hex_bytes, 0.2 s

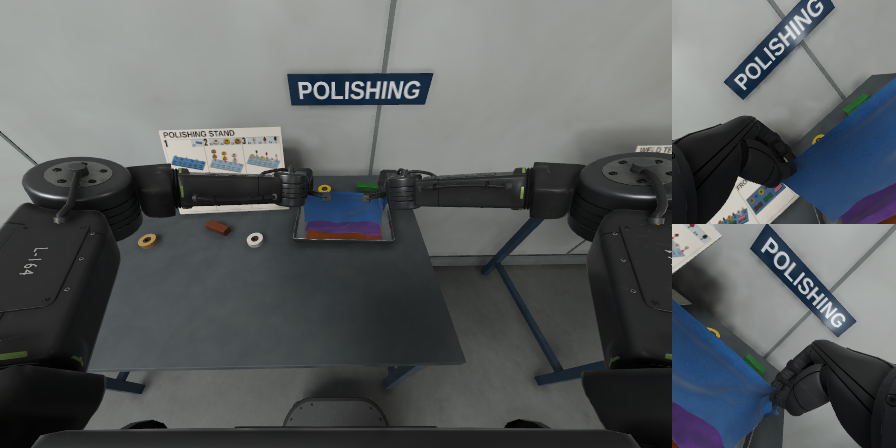R 137 437 519, 1 94 35, 3 -35 94, 0, tips 13 28 104, 19 39 104, 4 38 106, -11 38 102, -23 40 92. L -82 437 525, 1 94 35, -2 35 -94, 0, tips 14 -34 103, 18 -45 105, 4 -44 105, -11 -39 102, -23 -41 92. Base. Head 0 48. Camera 628, 0 75 67, 100 0 0

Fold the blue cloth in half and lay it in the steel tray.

7F89968CF764819806FFF8008008008008008008008008008008008008008008007FE6668DC8977F7804FFF800800800800800800800800800800800800800800800800800800800800
